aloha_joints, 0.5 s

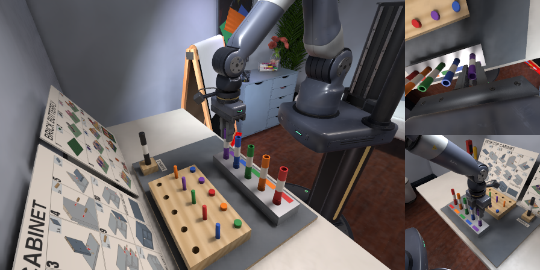R joints -16 36 99 0 45 -4, 450 114 133, 0 0 -100, 33 -94 -1, 17. Torso joints 547. Base. Camera 613 640 471, -14 -84 -52, -98 18 -3
[-0.281, 0.628, 1.724, 0.008, 0.793, -0.066, 0.16, 0.547, 0.000, 0.000, 0.000]

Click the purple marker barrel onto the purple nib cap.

[-0.281, 0.614, 1.723, 0.009, 0.808, -0.067, 0.00, 0.546, 0.000, 0.000, 0.000]
